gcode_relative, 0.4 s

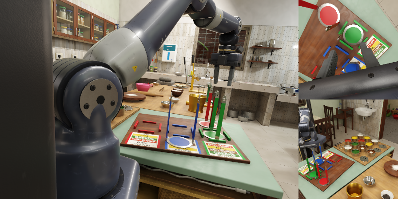R 543 -412 254, 8 -6 -99, -65 -76 0, 49. Base. Camera -231 -127 316, 98 3 -22, 5 -99 9

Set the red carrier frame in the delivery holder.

G91 G1 X22.2 Y-1.5 Z-3.3 A-1.0 B-1.2 C15.5 S48.9
